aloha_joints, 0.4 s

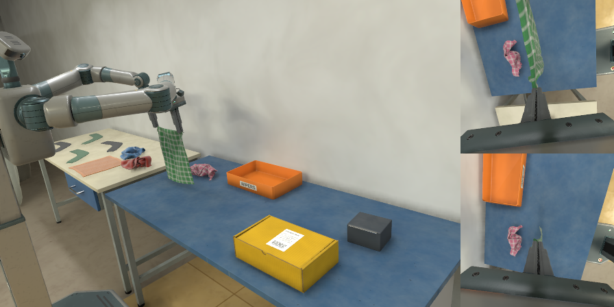R joints 89 31 -83 89 82 -92 -33, 703 -168 337, 13 0 -99, -99 0 -13, 2. L joints 104 20 -108 84 97 -75 -27, 703 77 336, 14 0 -99, -99 0 -14, 2. Torso joints 828. Base. Camera -236 -1673 751, 61 73 -31, 74 -66 -11
[1.815, 0.341, -1.881, 1.474, 1.698, -1.303, -0.475, 0.01, 1.550, 0.543, -1.446, 1.547, 1.435, -1.606, -0.577, 0.02, 0.828, 0.000, 0.000, 0.000]

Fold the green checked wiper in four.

[1.817, 0.341, -1.882, 1.470, 1.699, -1.309, -0.475, 0.00, 1.552, 0.543, -1.448, 1.548, 1.431, -1.608, -0.580, 0.02, 0.828, 0.000, 0.000, 0.000]
